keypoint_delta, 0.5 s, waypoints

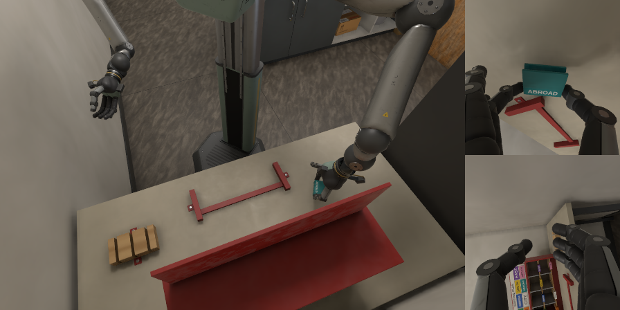R -522 683 630, -20 18 -96, 3 98 17, 30, tips 0 -24 144, 23 23 146, 0 23 147, -23 23 147. L 280 796 364, -21 98 7, -23 3 -97, 51, tips 0 36 145, 23 -84 143, 0 -33 146, -23 -87 141. Base. Camera 858, -2 85 53, 100 2 0

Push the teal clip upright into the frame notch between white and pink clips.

R500500499500496500500505502t500500500i500500500m500501500r500500500 L540530514482495534504498494t500490498i500502501m500514497r500497499 B500500500
